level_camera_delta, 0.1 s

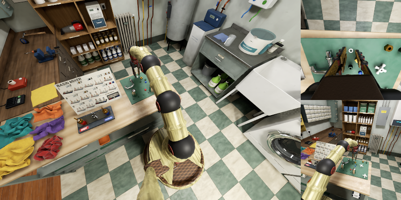R -143 811 790, 0 100 -1, 85 0 53, 32. Base. Camera 860, 0 87 50, 100 0 0

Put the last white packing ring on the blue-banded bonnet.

R501519499500500500500 B500500500
